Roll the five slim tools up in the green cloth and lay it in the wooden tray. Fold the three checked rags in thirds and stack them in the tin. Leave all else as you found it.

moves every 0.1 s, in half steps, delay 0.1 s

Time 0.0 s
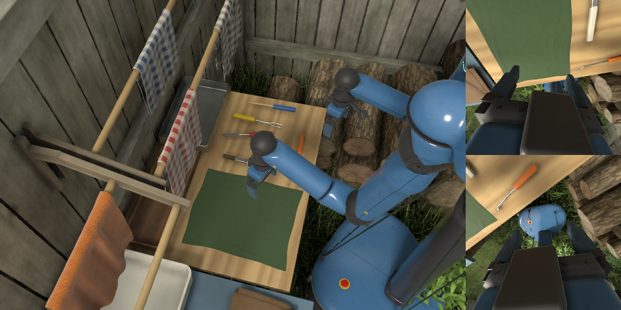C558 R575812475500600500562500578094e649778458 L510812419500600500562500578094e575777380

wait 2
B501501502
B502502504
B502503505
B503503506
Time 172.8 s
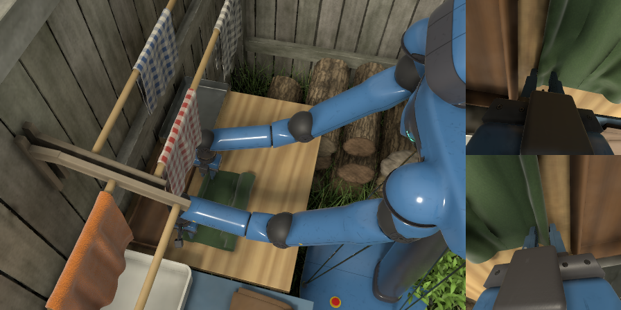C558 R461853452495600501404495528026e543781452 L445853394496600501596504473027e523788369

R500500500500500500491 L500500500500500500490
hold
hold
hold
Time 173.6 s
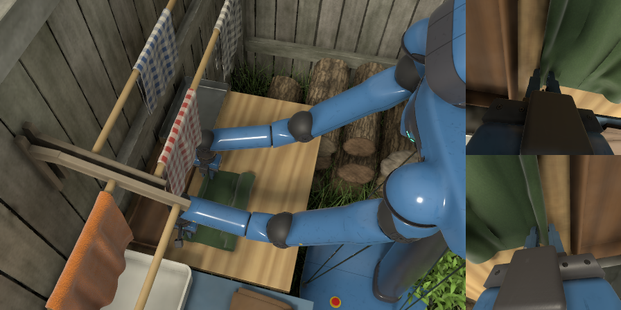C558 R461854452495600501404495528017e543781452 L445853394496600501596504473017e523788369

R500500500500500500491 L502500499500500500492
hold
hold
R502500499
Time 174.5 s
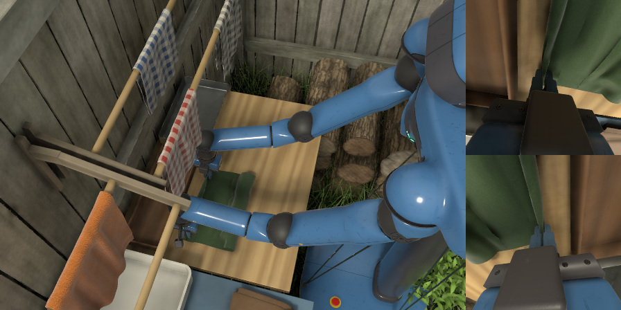C558 R461854451495600501404495528007e543781452 L445853394496600501596504473009e523788369

hold
hold
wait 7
L500498500500500500497
L500498500500500500504
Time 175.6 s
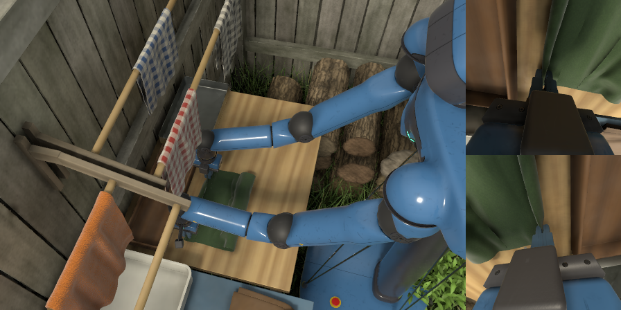C558 R461854451495600502404495528002e543781452 L445854394496600501596504473009e523788369

hold
hold
L502500499500500500490
hold
hold
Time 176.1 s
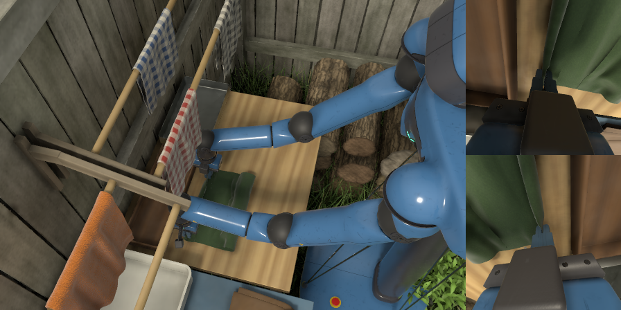C558 R461854451495600502404495528002e543781452 L445853394496600501596504473008e523789369

hold
hold
hold
hold
hold
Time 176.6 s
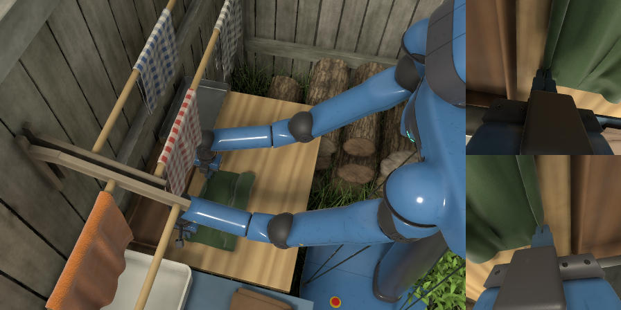C558 R461854451495600502404495528002e543781452 L445853394496600501596504473006e523789369

R504492499501500502500 L502492501
R506484498501500504500 L504484501501500504500
R508472498502500506500 L508472498502500508500
R512464497502500508500 L513464496503500510500
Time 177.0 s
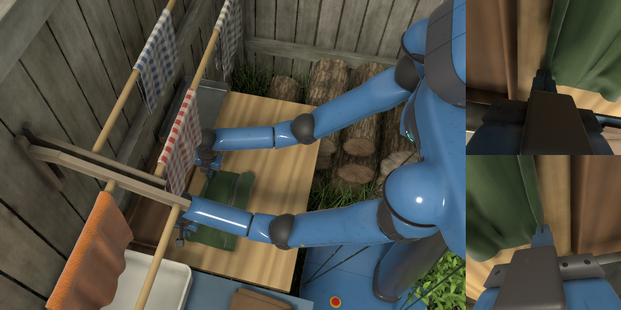C558 R462850451492600502404492528002e547785452 L446850394493600502596507473006e526791368

R515460496503500510500 L517460495503500510500
R517460495503500510500 L517462495503502512500
R519462494503500510500 L519462494501502512500
R523464493505500511500 L525464493501500512500
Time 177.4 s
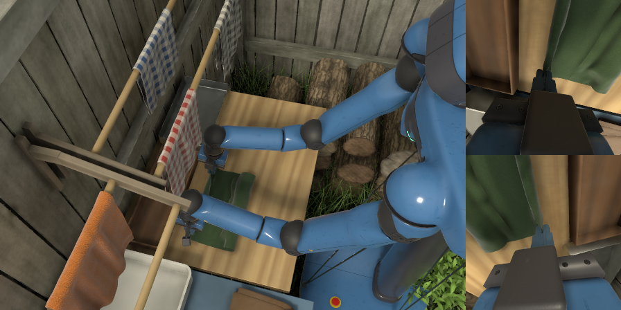C558 R466842450485599504405484528002e554792451 L450842393485599504595516472006e534798366

R531464491506500513500 L531464491504500513500
R536464489504500515500 L535464490504500515500
R540468488504500513500 L538468489504500513500
R540474488503500512500 L542474488503500510500
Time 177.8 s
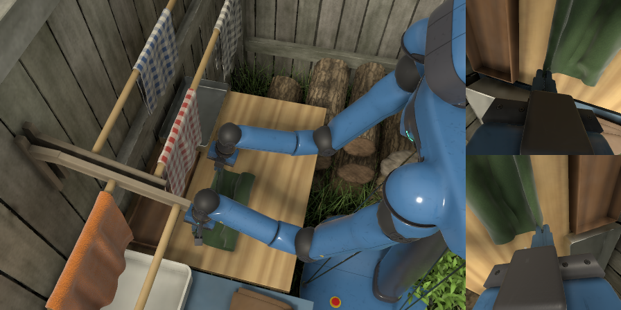C558 R474834448475596508407473527002e565800449 L457834391474596507592527473006e544804363

R542482488503500510500 L542480488502500508500
R544486487502500508500 L542486488502500508500
R546488485 L546490487502500506500
R548490486501500504500 L550490485501500504500
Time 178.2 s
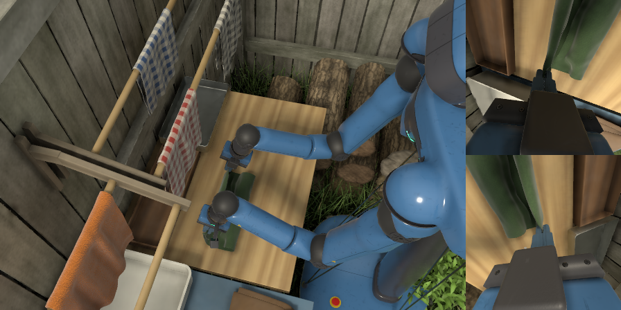C558 R482831446469595509409468527002e573805449 L466831388469595509591532474006e551808360

R548494486 L550492485
R548498486501500502500 L548498486501500502500
R548504486499500498500 L548506486499500498500
R550514485499500496500 L550514485498500494500
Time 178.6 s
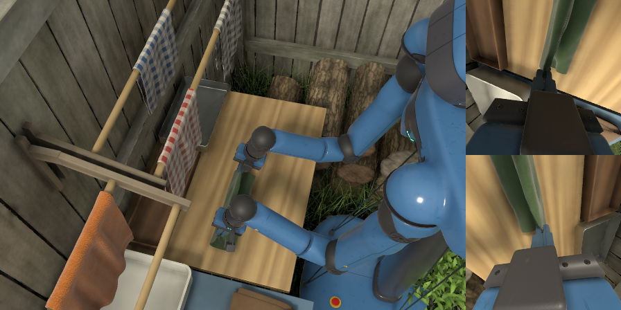C558 R494830442468594510410467527002e584809448 L478830385467594509590534474006e564812356

R549522484498500492500 L550522485498500492500
R548528486497500490500 L548528486497500490500
R538524489497500490500 L538524489497500490500
R527518492498500494500 L527518492498500492500
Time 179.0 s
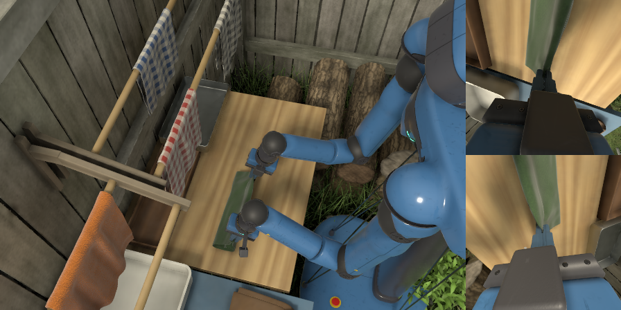C558 R504835439474596508408472527002e591811449 L488835382473596507592528474006e571813354

R513510496499500496500 L513510496
hold
hold
hold
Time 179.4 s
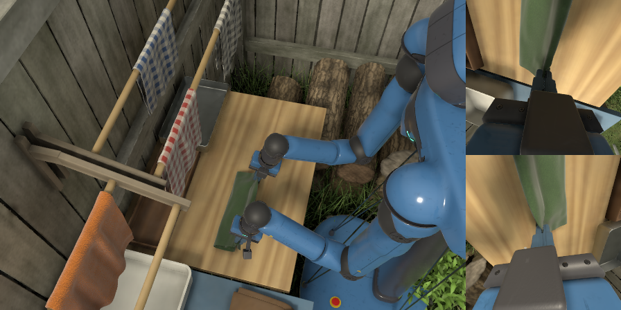C558 R506837439475597507407474527002e592812449 L489836381475597507593526473006e573813353

hold
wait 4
R506504498 L506504498
R513510496499498498500 L512510497499500498500
R521516494498498494500 L519516494498500494500
